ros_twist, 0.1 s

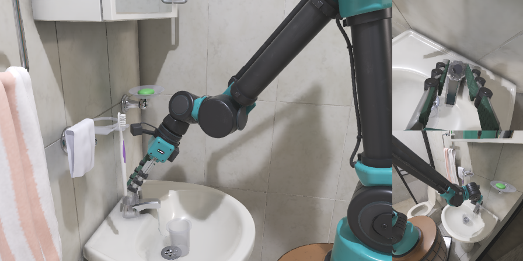R 699 276 854, 27 50 -82, 88 -47 0, 33. Camera -57 587 1288, 78 -53 -33, -56 -83 1

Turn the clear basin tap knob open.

twist: {linear: {x: 0.000, y: 0.000, z: 0.000}, angular: {x: 0.00, y: 0.00, z: 0.65}}
gripper: {position: 0.024}
